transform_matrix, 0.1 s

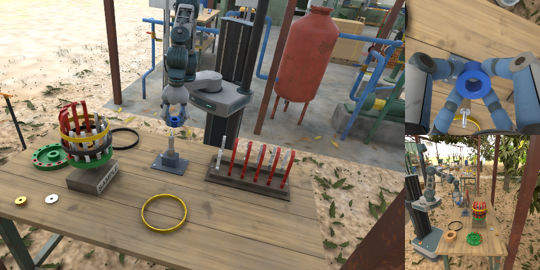R 481 135 170, 0 0 -100, -3 100 0, 39, tips 0 -28 157, 30 0 157, 0 30 157, -29 0 157. Base. Camera 1146 741 714, -68 -47 -56, -62 78 10
matrix: -1.000 -0.026 0.003 0.481 -0.026 1.000 -0.001 0.135 -0.003 -0.001 -1.000 0.170; gripper: 0.039; thumb: 0.000 -0.028 0.157; index: 0.030 0.000 0.157; middle: 0.000 0.030 0.157; ring: -0.029 0.000 0.157
base: 0.000 0.000 0.000

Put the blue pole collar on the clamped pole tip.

matrix: -1.000 -0.027 0.002 0.517 -0.027 1.000 -0.002 0.157 -0.002 -0.002 -1.000 0.203; gripper: 0.024; thumb: 0.000 -0.018 0.153; index: 0.014 0.000 0.151; middle: 0.000 0.014 0.151; ring: -0.014 0.000 0.151
